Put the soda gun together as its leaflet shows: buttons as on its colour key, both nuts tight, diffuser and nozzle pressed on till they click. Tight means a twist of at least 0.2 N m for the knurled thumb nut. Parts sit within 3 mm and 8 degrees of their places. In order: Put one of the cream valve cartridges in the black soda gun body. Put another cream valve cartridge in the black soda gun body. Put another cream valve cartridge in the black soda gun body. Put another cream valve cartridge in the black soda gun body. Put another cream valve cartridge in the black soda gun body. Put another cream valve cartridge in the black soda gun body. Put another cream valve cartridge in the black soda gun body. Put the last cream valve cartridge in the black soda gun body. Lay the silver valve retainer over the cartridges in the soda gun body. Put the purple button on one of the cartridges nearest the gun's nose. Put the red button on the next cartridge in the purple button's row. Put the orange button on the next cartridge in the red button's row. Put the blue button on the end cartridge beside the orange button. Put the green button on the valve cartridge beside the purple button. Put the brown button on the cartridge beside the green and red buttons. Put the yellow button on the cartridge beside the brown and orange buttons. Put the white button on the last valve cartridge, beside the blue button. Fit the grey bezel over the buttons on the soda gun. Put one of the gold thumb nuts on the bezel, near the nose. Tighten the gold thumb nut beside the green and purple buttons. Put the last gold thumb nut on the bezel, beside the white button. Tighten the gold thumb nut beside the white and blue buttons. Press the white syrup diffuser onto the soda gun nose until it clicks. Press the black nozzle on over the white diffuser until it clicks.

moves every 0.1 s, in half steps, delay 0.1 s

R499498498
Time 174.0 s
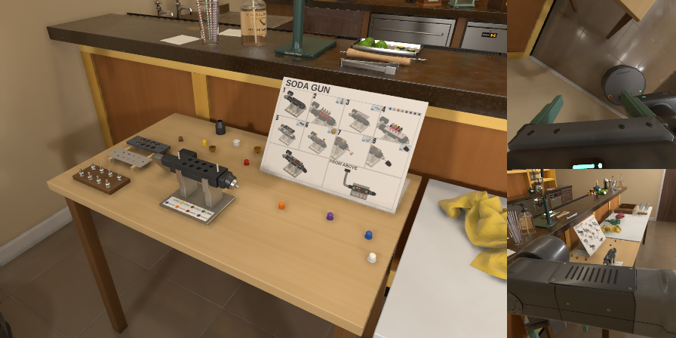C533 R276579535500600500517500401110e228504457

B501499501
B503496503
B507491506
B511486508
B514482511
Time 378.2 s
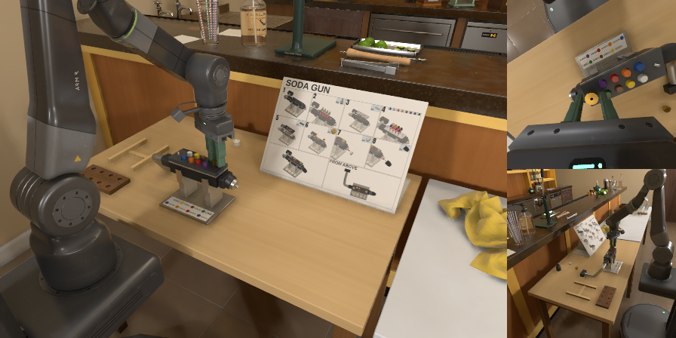C533 R477628448500600500439500579032e427503408

R498500499500500500468
hold
hold
hold
R498498499500508500500
R498498499500546500500
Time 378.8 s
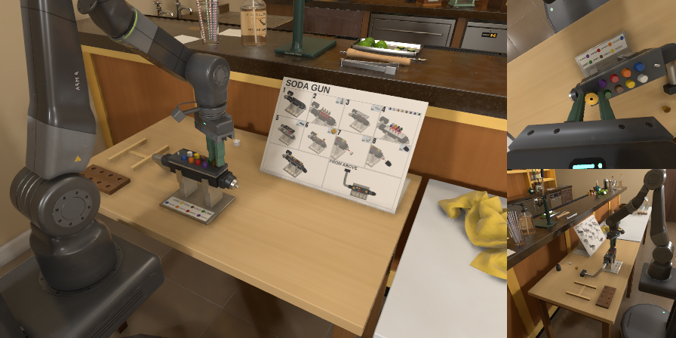C533 R477628448500600500439500580025e427503408

R498498499500588500500
R498498499500606500500
R498498499500608500500
R498498499500608500500
R498498499500608500500
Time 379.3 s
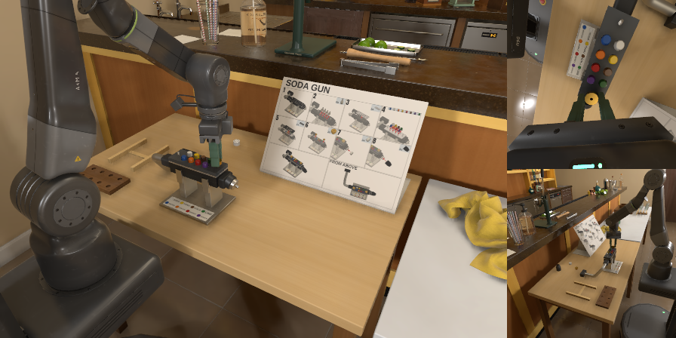C533 R477628448500600500520500598025e427503408

R498498499500608500500
R498498499500606500500
R498498499500606500500
R499498498500608500500
R499498498500608500500
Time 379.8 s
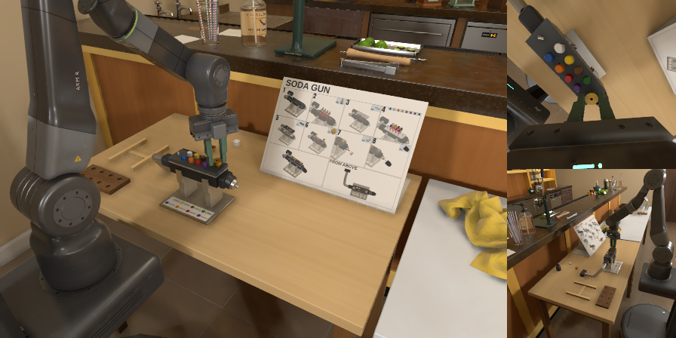C533 R477628448500600500594500534025e427503408

R499498498500608500500
R498498499500608500500
R498498499500608500500
R498498499500608500500
R498498499500608500500
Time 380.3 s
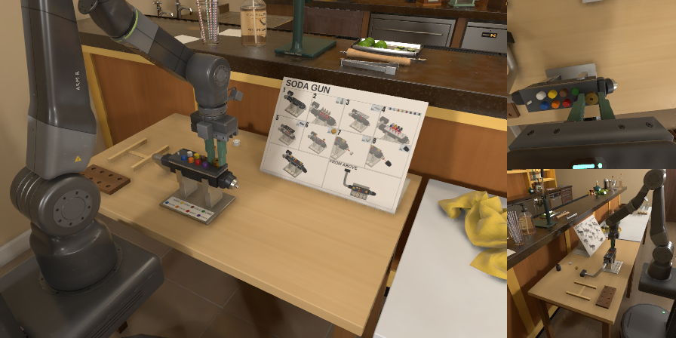C533 R477628448500600500577500437025e427503408

R498498499500608500500
R498498499500608500500
R498498499500608500500
R498498499500608500500
R498498499500608500500
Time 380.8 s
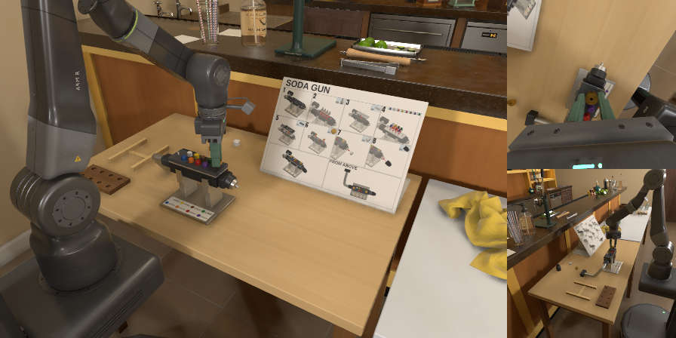C533 R477628448500600500486500401025e427503408

R498498499500608500500
R498498499500608500500
R498498499500608500500
R498498499500608500500
R498498499500608500500
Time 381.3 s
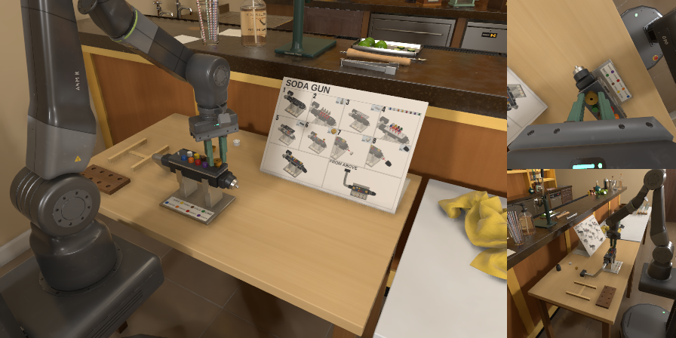C533 R477628448500600500408500461025e427503408

R498498499500608500500
R498498499500602500500
R498498499500564500500
hold
hold
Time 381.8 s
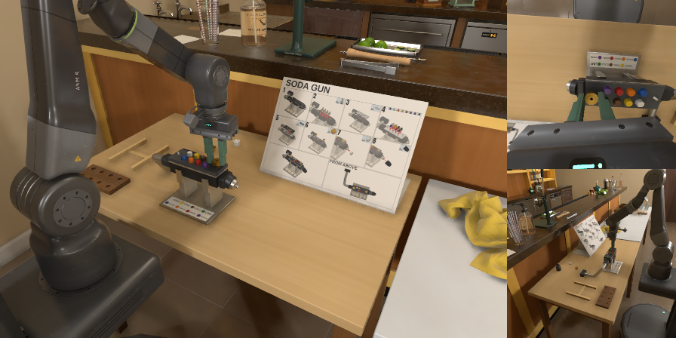C533 R477628448500600500408500539025e427503408

hold
R498498499500500500510
R498498499500500500508
hold
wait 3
R500500500500476500500
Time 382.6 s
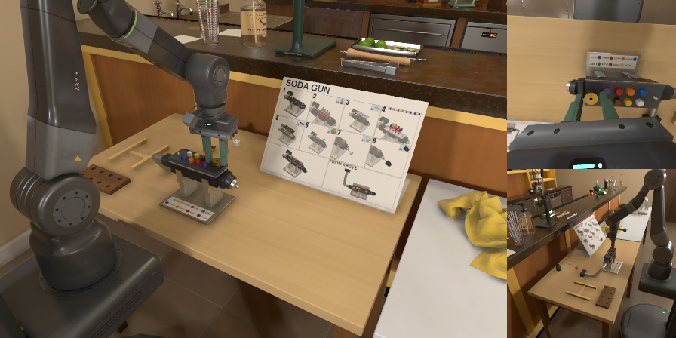C533 R477628448500600500408500539033e427503408

R500500500500432500500
R498500499500402500500
R499500498500394500500
R501498498500392500500
R500498500500392500500
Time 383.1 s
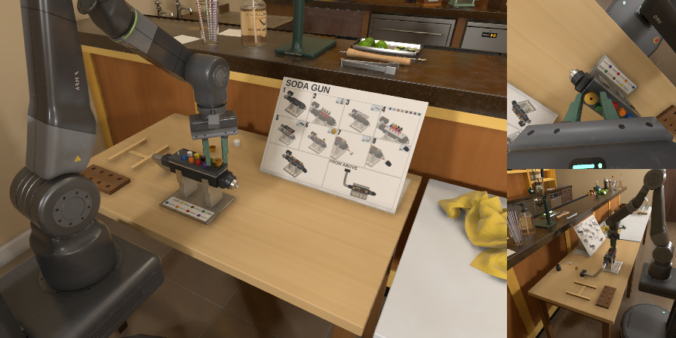C533 R477628448500600500406500466033e427503408

R498500499500392500500
R498500499500392500500
R498498499500392500500
R501498498500392500500
R501500498500392500500
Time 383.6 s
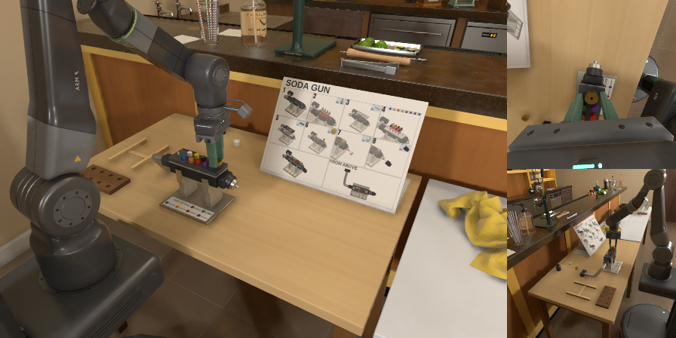C533 R477628448500600500481500402033e427503408

R498500499500392500500
R498500499500392500500
R498498499500392500500
R500498500498392499500
R500500500500392500500
